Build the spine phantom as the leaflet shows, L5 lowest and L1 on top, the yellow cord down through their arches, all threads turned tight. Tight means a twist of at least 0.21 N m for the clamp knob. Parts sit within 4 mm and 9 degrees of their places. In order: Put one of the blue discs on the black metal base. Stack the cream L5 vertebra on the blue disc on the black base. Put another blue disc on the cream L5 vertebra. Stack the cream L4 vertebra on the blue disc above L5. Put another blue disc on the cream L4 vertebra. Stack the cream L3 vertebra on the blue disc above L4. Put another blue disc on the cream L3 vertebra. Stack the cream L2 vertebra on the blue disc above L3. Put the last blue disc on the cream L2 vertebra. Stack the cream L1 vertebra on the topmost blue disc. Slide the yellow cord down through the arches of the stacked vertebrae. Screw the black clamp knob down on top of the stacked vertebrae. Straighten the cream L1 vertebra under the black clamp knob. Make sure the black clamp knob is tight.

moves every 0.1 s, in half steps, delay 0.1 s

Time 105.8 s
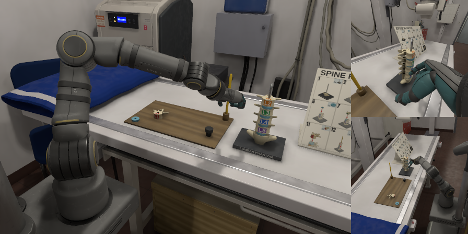C528 R551589438517577562596500474040t513503604i512575606m506537562e443537408

R390532553496490502500
R391532556496490502500
R391532556496490502500
R389532555497492501500
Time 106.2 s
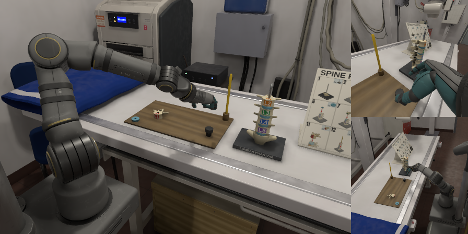C528 R530595448513578561598499479040t513503604i512575606m506537562e425539407

R390534553497490501500
R392534554496490502500
R392532554496490502500
R390532553496492502500
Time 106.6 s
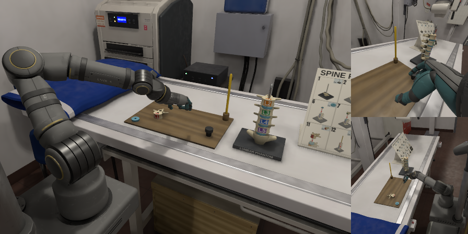C528 R508601458510580560599499485040t513503604i512575606m506537562e408547405

R390532553497492501500e421572478
R392534554496490502500e430574476
R392534554496490502500e440570471
R393534553496490502500
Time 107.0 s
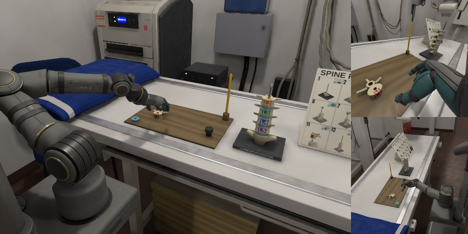C528 R487608468506581558600499491040t513503604i512575606m506537562e393561401

R396536552497490501500
R403540552496490502500
R425542543496492502500
R452540531497494501500
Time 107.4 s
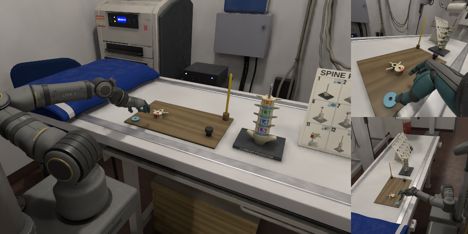C528 R467615478502582557600500497040t513503604i512575606m506537562e384572396

R478530517
R492518509
R501508503
hold
